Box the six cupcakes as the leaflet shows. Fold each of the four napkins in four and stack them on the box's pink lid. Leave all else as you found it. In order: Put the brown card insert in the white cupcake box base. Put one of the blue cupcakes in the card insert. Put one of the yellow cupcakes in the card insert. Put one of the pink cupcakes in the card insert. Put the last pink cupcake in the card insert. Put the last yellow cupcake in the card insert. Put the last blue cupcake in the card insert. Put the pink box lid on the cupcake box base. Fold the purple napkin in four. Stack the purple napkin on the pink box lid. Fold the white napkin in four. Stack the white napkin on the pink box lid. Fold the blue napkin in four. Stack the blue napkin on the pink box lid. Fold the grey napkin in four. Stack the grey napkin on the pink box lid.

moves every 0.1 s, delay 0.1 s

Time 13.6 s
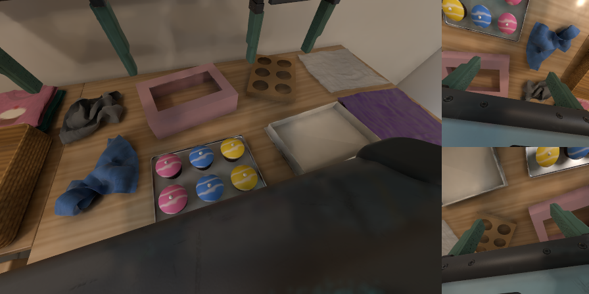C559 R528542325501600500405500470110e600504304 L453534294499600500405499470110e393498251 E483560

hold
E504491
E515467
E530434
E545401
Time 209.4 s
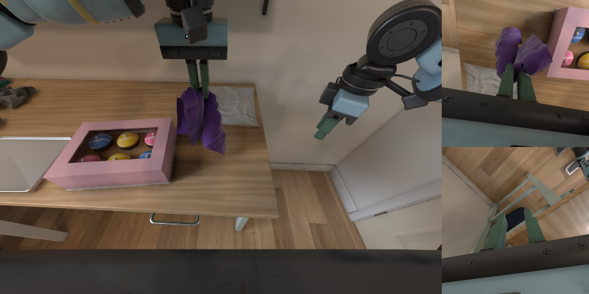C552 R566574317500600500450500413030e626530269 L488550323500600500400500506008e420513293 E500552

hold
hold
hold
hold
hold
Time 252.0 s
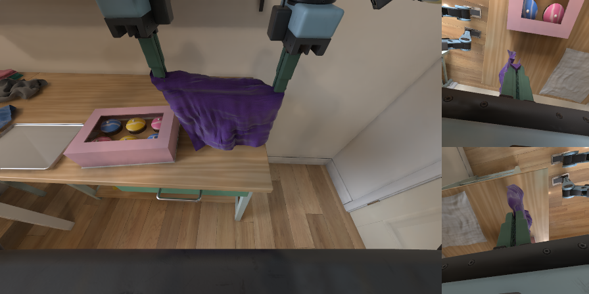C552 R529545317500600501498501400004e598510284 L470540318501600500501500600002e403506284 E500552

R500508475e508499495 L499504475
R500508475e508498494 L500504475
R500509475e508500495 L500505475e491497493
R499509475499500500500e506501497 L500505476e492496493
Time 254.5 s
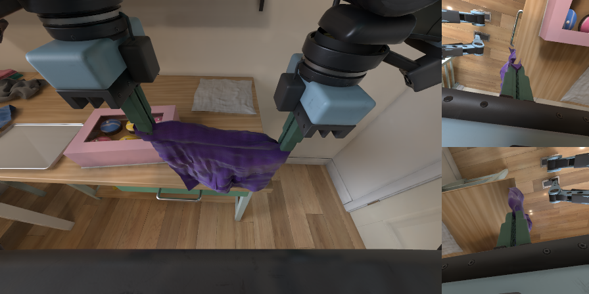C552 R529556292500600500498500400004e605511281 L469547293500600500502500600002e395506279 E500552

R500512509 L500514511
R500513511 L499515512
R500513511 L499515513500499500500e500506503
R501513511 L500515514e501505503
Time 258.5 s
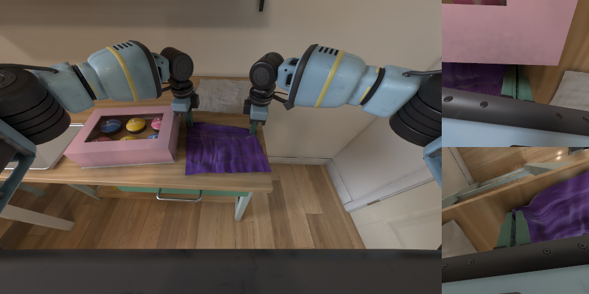C552 R529601344501600499486499401004e588538296 L469601354500600500513500599002e418538298 E500552

hold
hold
R500501500 L500502500
R500503501500500500513 L500503500500500500510
R501503503 L500503502500500500509
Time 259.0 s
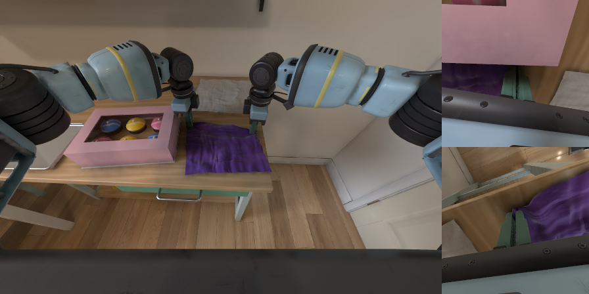C552 R529602344501600500486500401004e588538296 L469602354500600500513500599002e418538298 E500552

R501501506500500500520 L501501504500500500516
R501499507 L502500505
R500500507500500500513 L501500505500500500513
R500500507 L500501504
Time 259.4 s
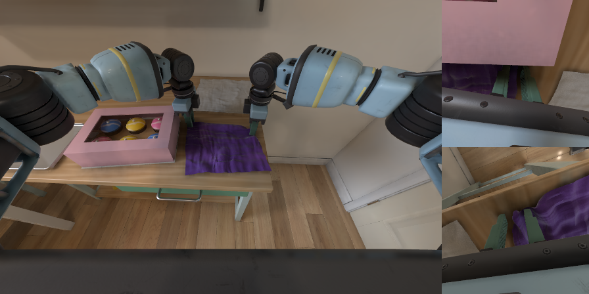C552 R530602347501600499486500401037e586538296 L470602356500600500513500599026e420539298 E500552

R500500507500500500513 L501501504500500500509
R501500507 L501500505
R501500507500500500512 L501500505500500500508
R501500507 L500500505
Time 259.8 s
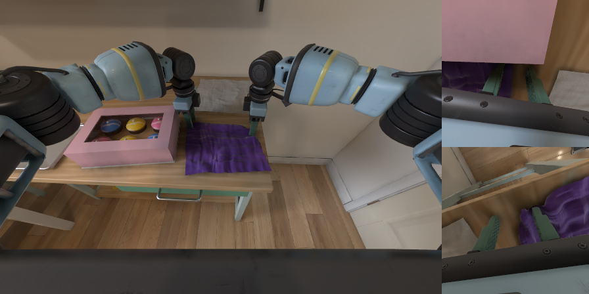C552 R530602350501600499486499401062e584539297 L470602358500600500513500599043e422540299 E500552

R501500507500500500513 L501500504500500500509
R501500507 L501500505
R501501506e497497500 L501500505
R501501504
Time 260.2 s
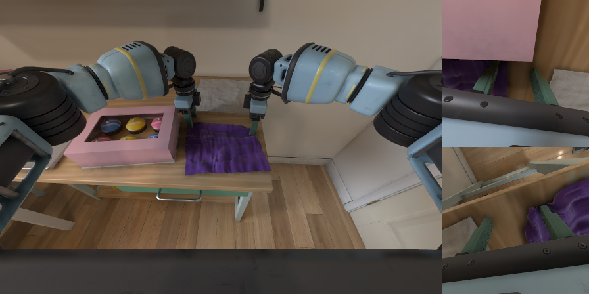C552 R530602353501600499486499401080e582539297 L470602360500600500513500599054e425540299 E500552

hold
hold
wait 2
R500498500 L500498500
R500495500 L500494500
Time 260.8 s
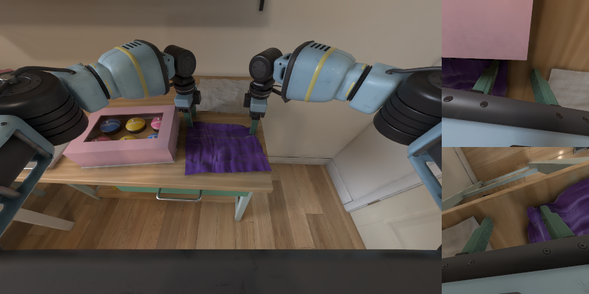C552 R530602354501600499486499401080e582538297 L470601360500600500513500599054e425540299 E500552

R500490500 L500488500
R500486500 L500483499
R499482498 L500479496
R499480496500500500470 L501478492500499500496e493486498
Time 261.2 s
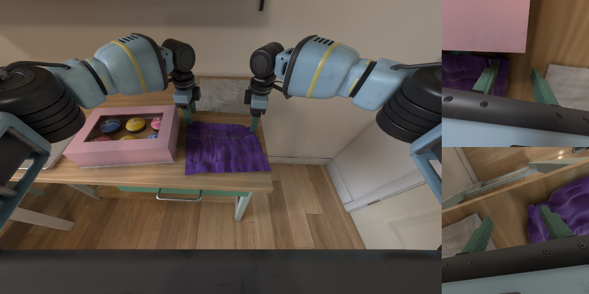C552 R530597354501600499486499401080e582535297 L470596360500600500513500599054e424536299 E500552

R499481493500498500500 L501481486500498501500e490484497
R499484490500496500500 L502485481500497501500
R499485487500496500500 L502487480500496500500
R498487485500496500500 L502489479500496500500
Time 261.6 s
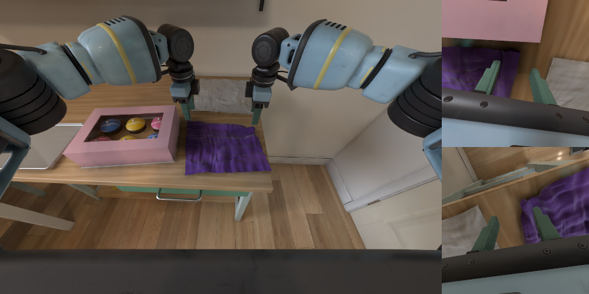C552 R530589350501600500490500401050e585532296 L471588353500600500509500600050e418531297 E500552

R498487485501495501500 L502488478500496500500
R498487485500495501500 L503488478500496500500
R498487485500496500500 L503488479500496500500
R497488485500495500500e506490496 L502489479499496500500e494496499
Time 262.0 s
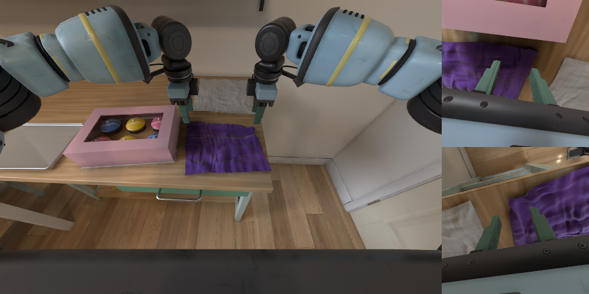C552 R529583344500600500497500400050e589529294 L472583344500600501503499600050e412528295 E500552

R498489486500496500500 L502489481499496500500e492490495
R499490488500497500500 L501491484500497500500
R499494491500497500500 L501494488500498500500
R499495496 L501496493
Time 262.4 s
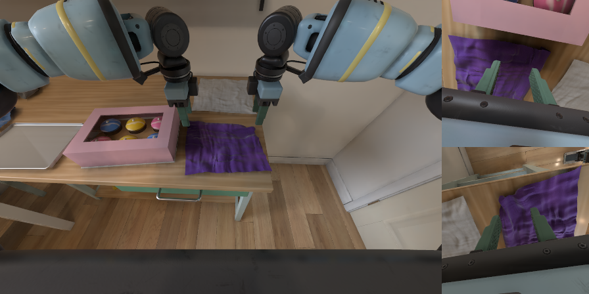C552 R528578338500600501502501400050e591526293 L473578336499600501498499600050e409524293 E500552

L501499497
hold
R500500499 L500500500
hold
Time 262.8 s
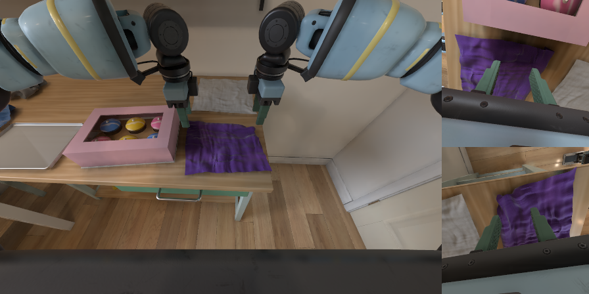C552 R528578337500600501503501400050e592525292 L473578334500600500497500600050e409524293 E500552

hold
R500502498 L501502497
R500505494 L502505494
R501510488499501500500 L504509489
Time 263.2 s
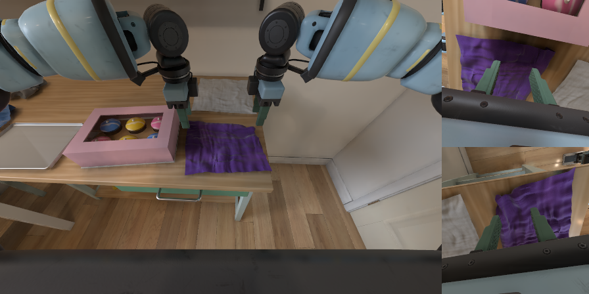C552 R528579335500600501503501400050e592526292 L473579333500600500497500600050e408524293 E500552

R501514483 L505513483
R501517478500501500500e511503496 L506517479500501500500
R501520475500502500500 L507519477
R501522477 L507522478500501500500
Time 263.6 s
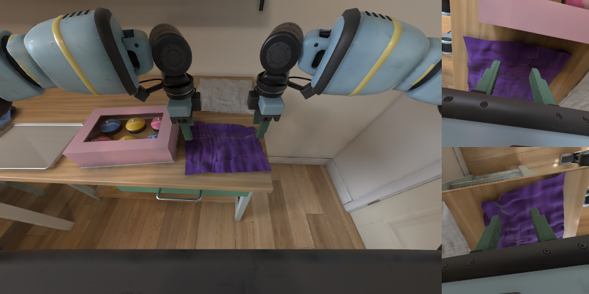C552 R528586327500600501501501400050e597528291 L476586325500600500498500600050e406527293 E500552

R501525480499501500500 L506525482
R501524489 L504525489e499509501
R500523495 L502523495e500507501
R500517499 L500517499
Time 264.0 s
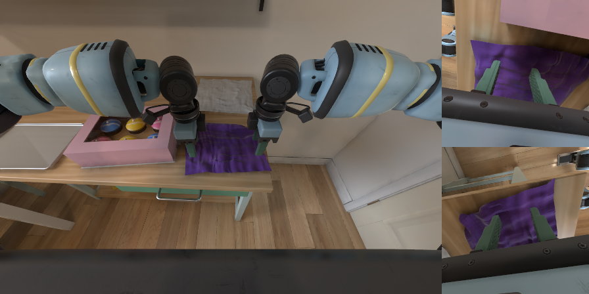C552 R529597321500600500500500400050e599533290 L478597319500600500499500600050e406531294 E500552

R500511500 L500511500
L500505500
R500501500
R500500500
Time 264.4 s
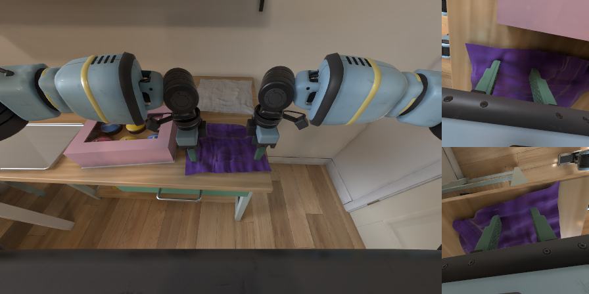C552 R529600321500600500500500400050e599535291 L478600319500600500499500600050e406533294 E500552

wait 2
R500501500 L500501500
R500502500 L500502500
R500502500 L500502500
R500502500 L500502500
R500502500 L500503500
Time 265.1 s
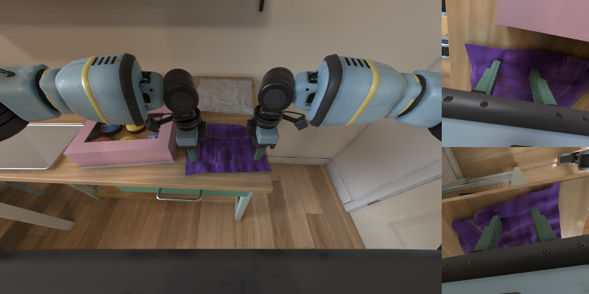C552 R529600321500600500500500400050e599535291 L478600319500600500499500600050e406533294 E500552

R500503500 L500503500
L500502500
R500502500 L500502500
R500502500 L500503500
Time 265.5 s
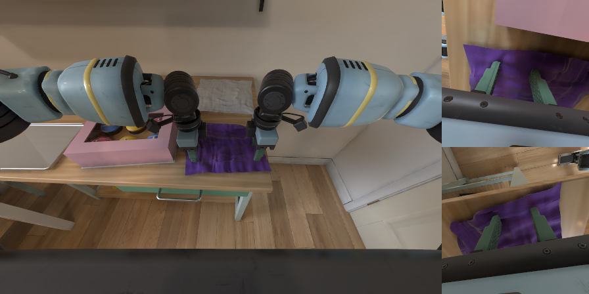C552 R529601321500600500500500400050e599536291 L478601319500600500499500600050e406534294 E500552

R500503500 L500503500
hold
hold
hold
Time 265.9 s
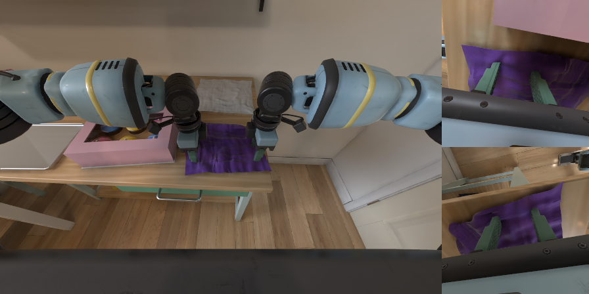C552 R529602321500600500500500400050e599536291 L478602319500600500499500600050e406534294 E500552

R500500499 L500500499
R500501497 L500502497
R500502494 L500503494
R500502490 L500503490
R500502487 L500503487
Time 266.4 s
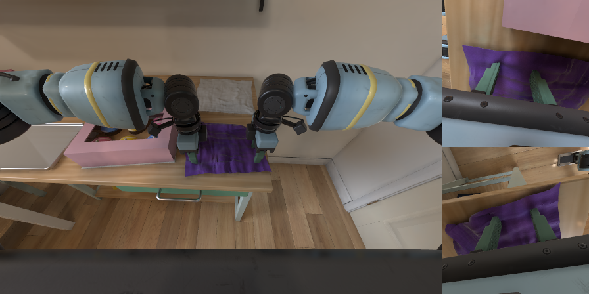C552 R529603318500600500500500400050e600537290 L478603317500600500499500600050e406535294 E500552

R500503485 L499503485
R500503485 L499503485
R500502485 L500502485
R501502485 L500502485
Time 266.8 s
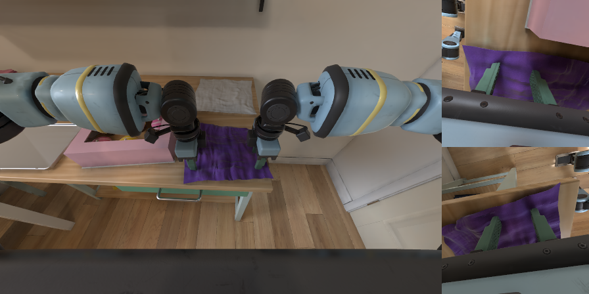C552 R529603312500600500500500400050e602537290 L478603310500600500499500600050e404534293 E500552

R501502485 L500502485
R500502485 L500502485
R500502485 L500502485
R500502485 L500502485
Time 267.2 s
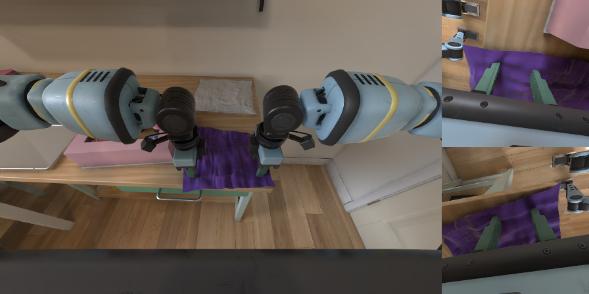C552 R529603305500600500500500400050e603537289 L478603303500600500499500600050e403534293 E500552

R500502486 L500502486
R500502488 L499502488
R500502492 L499502492
R501502495 L500502495
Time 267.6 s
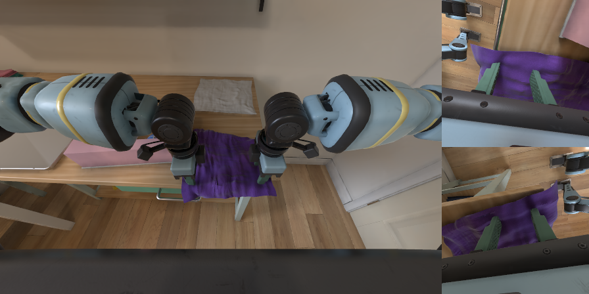C552 R529603301500600500501500400050e604537288 L478603299500600500499500600050e402534293 E500552

hold
hold
hold
hold
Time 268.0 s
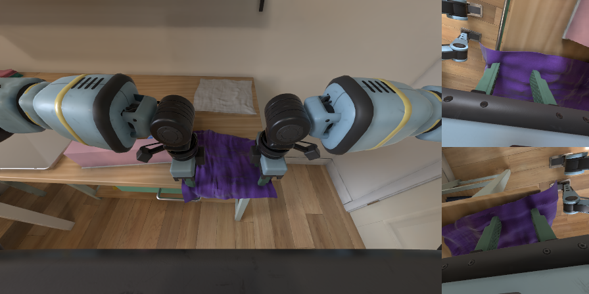C552 R529603300500600500500500400050e604537288 L478603299500600500499500600050e402534293 E500552

hold
hold
hold
hold
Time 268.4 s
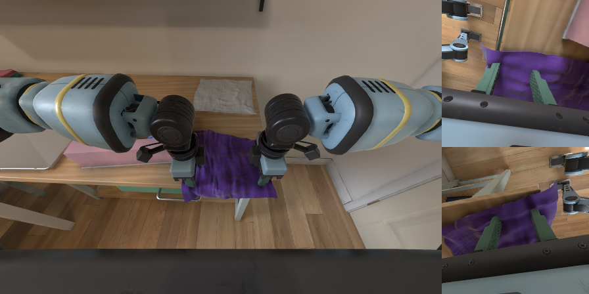C552 R529603300500600500500500400050e604537288 L478603299500600500499500600050e402535293 E500552

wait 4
R500500500500500500492 L500500500
R500496500 L500497500
R500490501 L500491501
R500485503 L500487502
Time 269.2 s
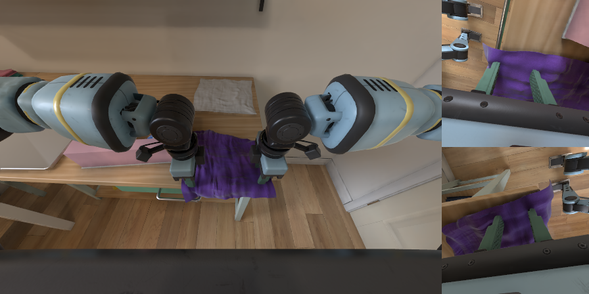C552 R529601300500600500501500400042e604536288 L478601299500600500499500600050e402534292 E500552

R501486509 L499487507
R503490515500499500500 L497489513
R504494520500498500500 L496494517500499500500
R504498523500498500500 L496498520
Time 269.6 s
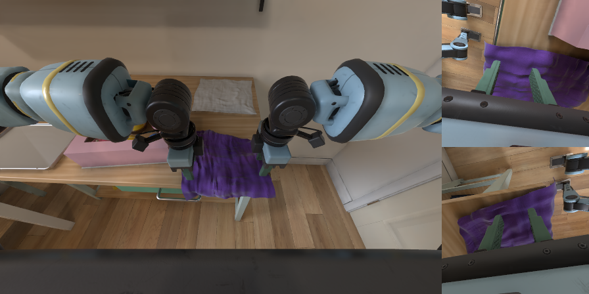C552 R530596306500600500502500400042e605534288 L477596304500600500499500600050e401532292 E500552

R504500523500498500500 L496501520500499500500
R504502521500498500500 L496502519
R503507516 L497506514500499500500
R502511509e496501502 L498510508
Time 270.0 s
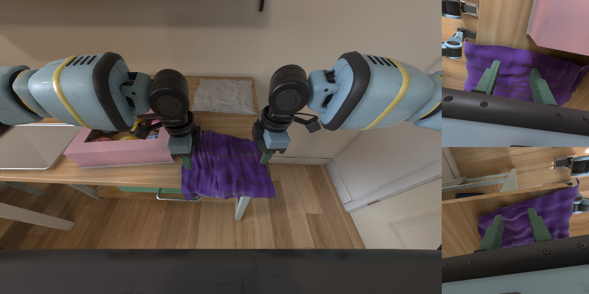C552 R532597315500600499504499400042e604536288 L475597312500600500497500600050e402533292 E500552

R500510504e499502501 L499509503
R500506501e499502501 L500506501e501499500
R500504500
hold
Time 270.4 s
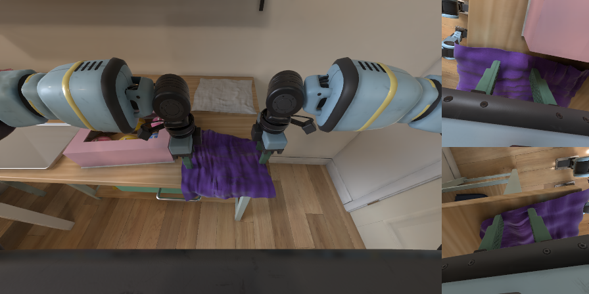C552 R532600316500600499504500400042e603536289 L475600312500600500497500600050e402534292 E500552

hold
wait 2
R500501500 L500502500
R500503500 L500503500
R500504500 L500504500
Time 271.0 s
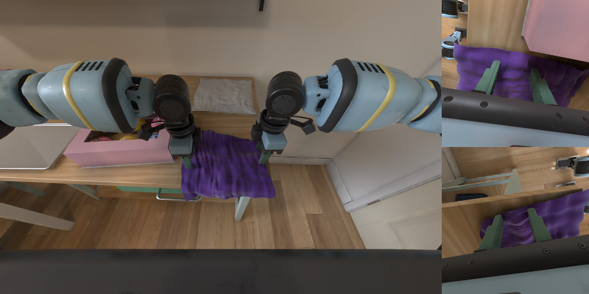C552 R532601316500600500504500400042e603537289 L475601312500600500497500600050e402534292 E500552

R500503500 L500503500
R500503500 L500503500
R500504500 L500504500
R500504500 L500504500
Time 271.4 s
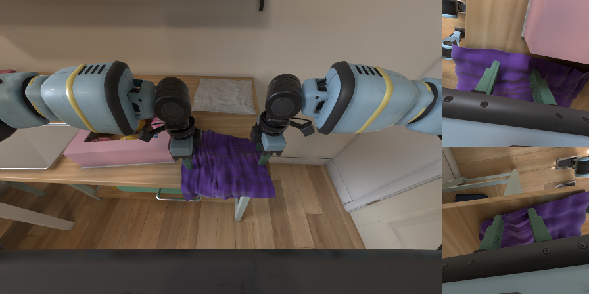C552 R532602316500600500504500400042e603537289 L475602312500600500497500600050e402535292 E500552

R500503500 L500503500
R500504500 L500504500
hold
R500503500
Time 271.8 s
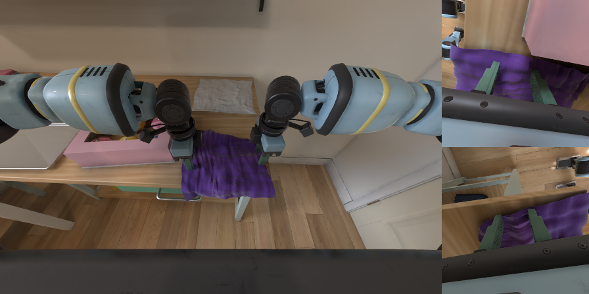C552 R532603317500600499504499400042e603538289 L475602313500600500497500600050e402535293 E500552

L500503500
hold
hold
R500503500500500500493 L500503500500500500491
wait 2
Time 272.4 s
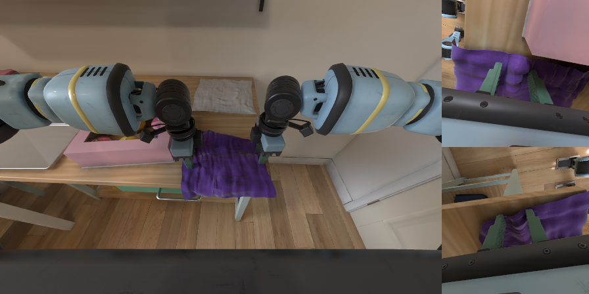C552 R532603316500600499504499400035e603538289 L475602313500600500497500600041e402535293 E500552

L500504500500500500503
R500503500500500500496 L500504500500500500497
L500503500
hold
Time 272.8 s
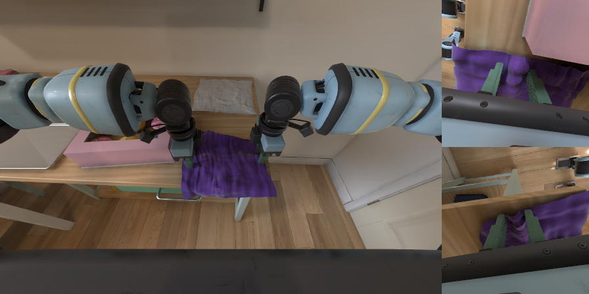C552 R532603316500600499504499400031e603538289 L475602312500600500497500600038e402535293 E500552

hold
R501503500500500500495 L500503501500500500492
hold
L500504500500500500503
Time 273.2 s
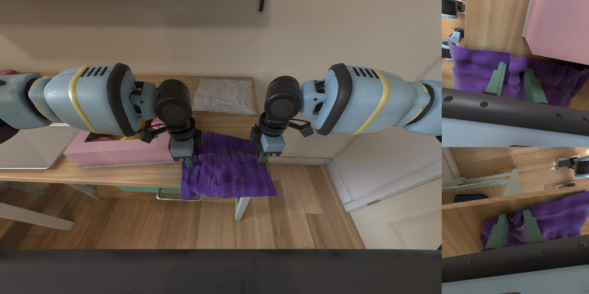C552 R532603316500600500504500400027e603538289 L475602313500600500497500600030e402535293 E500552

hold
R500504500500500500495 L500503500500500500491
L500503500500500500490
R500503500 L500503500500500500490
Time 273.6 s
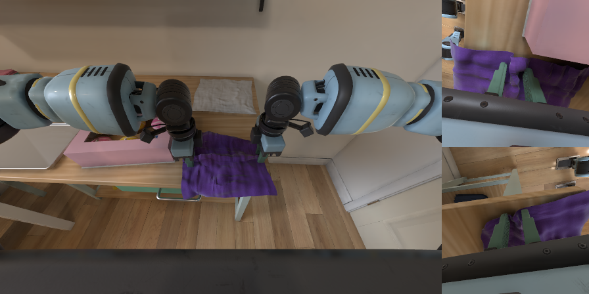C552 R532603316500600500504500400022e603538289 L475602313500600500497500600023e402535293 E500552

L499504501500500500504
hold
L500503500
R500503501500500500496 L500503500500500500492
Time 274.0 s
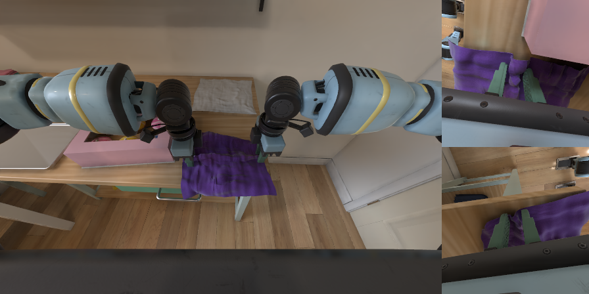C552 R532603316500600500504500400022e603538289 L475602313500600500497500600027e402535293 E500552

hold
L500504500
hold
R501503500500499500494 L499503500500500500496
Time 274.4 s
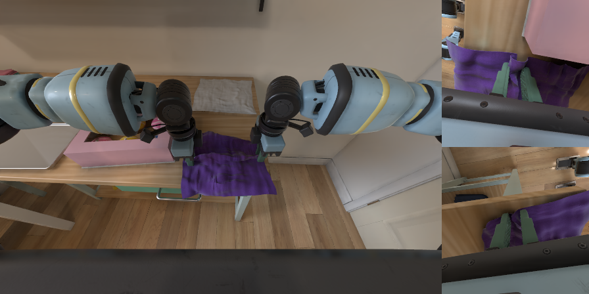C552 R532603316500600500504500400013e603538289 L475602313500600500497500600016e402535293 E500552

hold
R500504500
hold
R501503500500501500497 L500504501500500500494
hold
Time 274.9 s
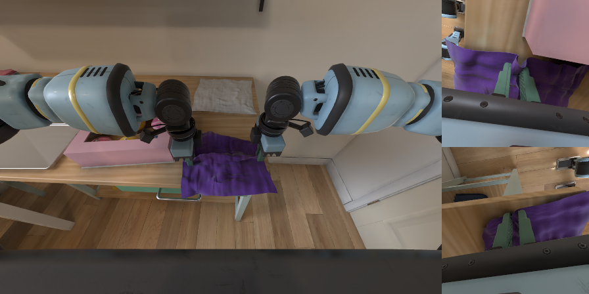C552 R532603316500600500505500400009e603538289 L475602313500600500497500600011e402535293 E500552

hold
L500503500
R500504501500500500497 L500503500500500500496
hold
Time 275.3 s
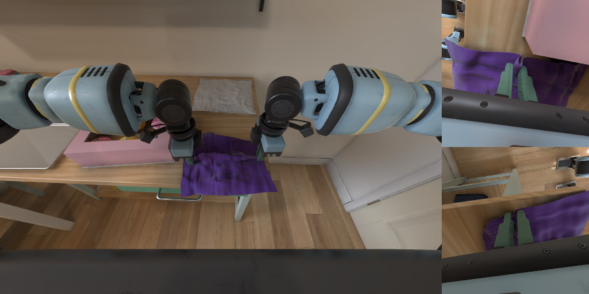C552 R532603316500600500504500400003e603538289 L475602313500600500497500600004e402535293 E500552

R500503500500500499505 L499504500500500500504
hold
R500503500500499500495 L500503500500500500495
hold
